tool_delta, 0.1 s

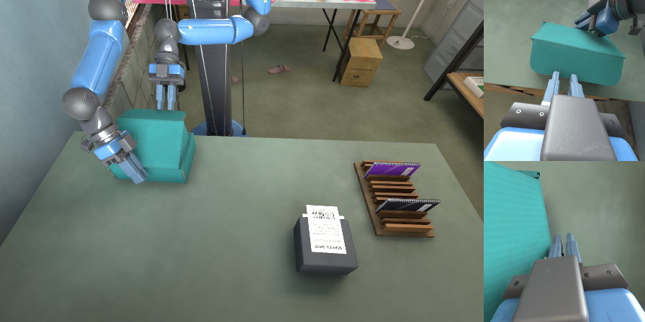R -275 552 364, 44 82 -37, -6 -39 -92, 11. L -230 488 581, -4 65 -76, -100 0 6, 22. Base. Camera 1455, 1 80 60, 100 -1 0

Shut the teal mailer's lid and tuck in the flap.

R499494502501500500501 L496501519500500500501 B500500500
